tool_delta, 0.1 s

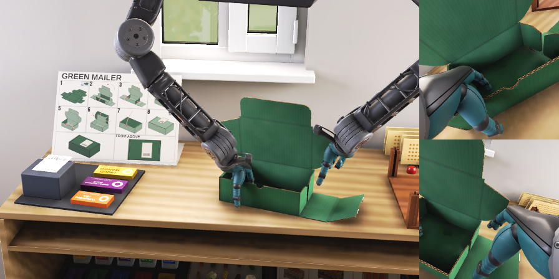R 321 746 1572, -30 94 17, 35 -5 94, 92, tips 15 -7 124, 23 97 127, 6 101 126, -10 40 66. L 102 847 1618, 9 99 -8, -39 -3 -92, 73, tips 14 -2 124, 24 -91 126, 6 -90 124, -10 -40 66. Base. Camera 867, 0 38 92, 100 -1 0

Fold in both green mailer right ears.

R542502502500500500501t500499499i500504498m500500500r500500500 L498499512495501500507t500500500i500500500m502487503r500500500 B500500500
